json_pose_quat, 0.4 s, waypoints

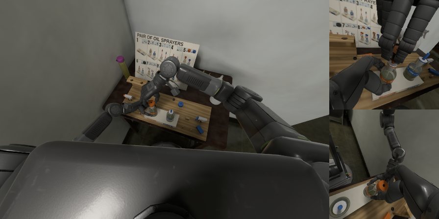R 340 94 916, -1 0 -100, -42 91 0, 29, tips 15 25 124, 24 68 125, 6 69 125, -10 42 56, -22 41 51. L 342 99 811, -19 -72 -67, -97 26 0, 40, tips 15 -18 125, 24 -72 126, 7 -72 126, -9 -40 58, -21 -40 52. Base. Head 4 64. Camera 56 6 1427, 44 3 -90, 6 -100 0
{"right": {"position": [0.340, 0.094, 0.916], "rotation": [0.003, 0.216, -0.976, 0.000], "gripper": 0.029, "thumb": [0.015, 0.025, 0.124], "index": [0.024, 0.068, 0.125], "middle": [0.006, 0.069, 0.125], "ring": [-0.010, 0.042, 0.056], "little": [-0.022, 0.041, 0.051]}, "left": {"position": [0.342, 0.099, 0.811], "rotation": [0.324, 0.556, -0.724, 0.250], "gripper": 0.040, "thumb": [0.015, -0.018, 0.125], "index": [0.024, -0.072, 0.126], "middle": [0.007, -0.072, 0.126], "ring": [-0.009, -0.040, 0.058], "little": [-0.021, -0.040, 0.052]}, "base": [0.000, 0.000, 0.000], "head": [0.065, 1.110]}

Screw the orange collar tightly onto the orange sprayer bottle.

{"right": {"position": [0.339, 0.093, 0.894], "rotation": [0.003, 0.216, -0.976, -0.002], "gripper": 0.014, "thumb": [0.016, 0.038, 0.121], "index": [0.023, 0.061, 0.124], "middle": [0.006, 0.062, 0.123], "ring": [-0.011, 0.042, 0.056], "little": [-0.021, 0.041, 0.051]}, "left": {"position": [0.341, 0.099, 0.811], "gripper": 0.025, "thumb": [0.019, -0.060, 0.109], "index": [0.021, -0.049, 0.119], "middle": [0.006, -0.049, 0.117], "ring": [-0.010, -0.041, 0.057]}}
